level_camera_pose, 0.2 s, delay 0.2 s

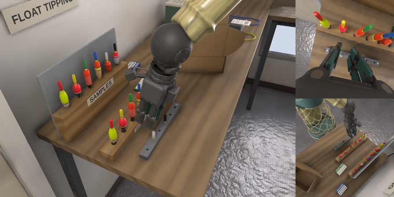R -12 438 478, -23 96 13, 47 0 88, 28. Camera 1333, -2 62 78, 100 3 0
R497609369477596513547500588028

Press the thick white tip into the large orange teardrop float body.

R497621368477597512547500588028
